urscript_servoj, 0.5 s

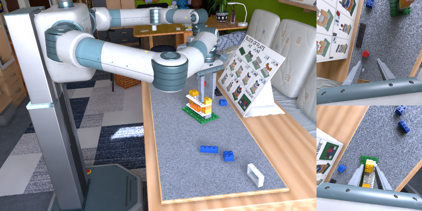R joints 82 38 -82 102 -96 94 -51, 612 -191 116, 0 0 -100, -91 -41 0, 43. L joints 83 33 -82 92 -96 94 -7, 655 173 128, 0 0 -100, -91 -40 0, 59. Torso joints 709. Base. Camera 359 -1202 630, 4 88 -47, 100 -8 -6
servoj([1.4270, 0.6595, -1.4330, 1.7739, -1.6771, 1.6385, -0.8883]) # right
rq_move(169) # right
servoj([1.4547, 0.5696, -1.4275, 1.6050, -1.6712, 1.6484, -0.1300]) # left
rq_move(138) # left
set_torso([0.709])
set_base([0.000, 0.000, 0.0000])

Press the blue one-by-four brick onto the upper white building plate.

servoj([1.4246, 0.8880, -1.4131, 1.8424, -1.6517, 1.6365, -1.4157]) # right
set_base([0.000, 0.000, 0.0002])
